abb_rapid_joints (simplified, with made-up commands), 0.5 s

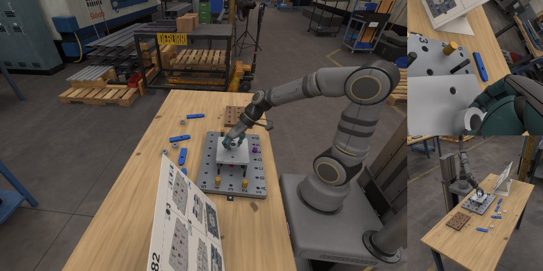R joints 48 -3 7 128 46 46 -104, 371 -148 94, 3 -12 -99, 86 52 -4, 30, tips 12 17 104, 15 59 105, 2 60 106. Torso joints 506. Base. Camera 408 481 633, 11 -78 -61, -99 -13 -1
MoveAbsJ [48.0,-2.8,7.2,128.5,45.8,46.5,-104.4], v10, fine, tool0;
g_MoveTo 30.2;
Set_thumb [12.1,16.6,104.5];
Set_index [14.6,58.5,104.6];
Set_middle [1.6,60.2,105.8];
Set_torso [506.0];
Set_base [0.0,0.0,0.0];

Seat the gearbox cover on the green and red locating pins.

MoveAbsJ [47.8,-1.2,7.0,129.5,47.4,44.5,-107.0], v30, fine, tool0;
g_MoveTo 15.3;
Set_thumb [13.7,55.5,87.5];
Set_index [17.0,33.8,94.5];
Set_middle [4.0,43.5,99.3];
